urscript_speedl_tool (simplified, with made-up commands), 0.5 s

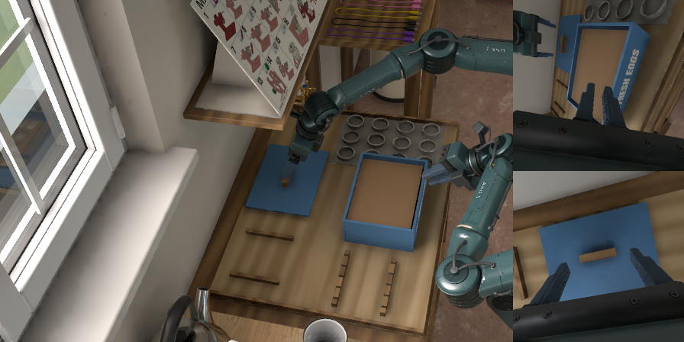R -65 1338 1311, -39 91 13, 29 -2 96, 92. L 255 1278 1161, -67 66 34, 64 74 -19, 14. Base. Camera 1428, -8 72 69, 99 11 0

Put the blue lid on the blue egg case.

right: speedl(in_tool([-0.011, -0.006, 0.071, 0.01, -0.01, 0.01]), a=5)
right: rq_move(41)
left: speedl(in_tool([-0.112, -0.028, 0.002, 0.00, 0.00, 0.00]), a=5)
left: rq_move(223)
set_base([0.000, 0.000, 0.000])
